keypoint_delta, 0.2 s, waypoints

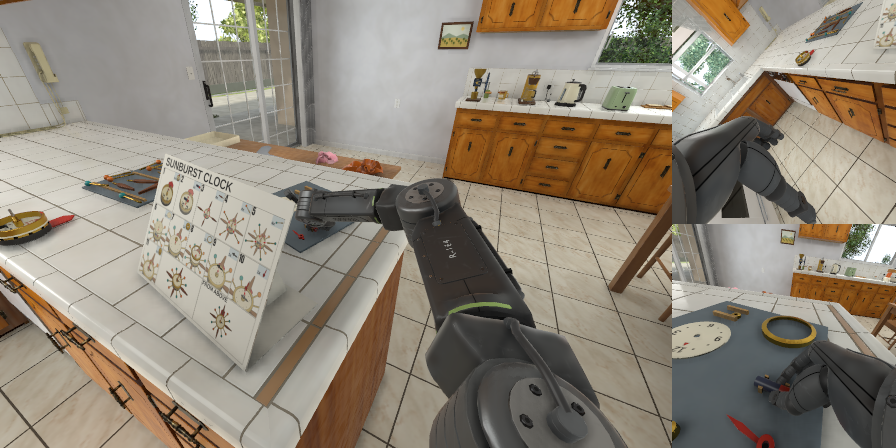R -69 449 718, -40 84 37, 68 0 73, 2, tips 14 28 105, 14 49 105, 5 37 56, -8 33 51, -18 33 45. L -548 182 -87, 0 100 0, 75 0 -66, 81, tips 13 10 103, 18 -89 104, 3 -90 105, -11 -90 102, -24 -88 86. Base. Head -49 31. Camera 469, 0 52 85, 100 0 0

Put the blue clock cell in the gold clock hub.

R500501500503500503497500497t501516495i502485494m500500498r500500499l501499500 L500500500 B500500500 E501500
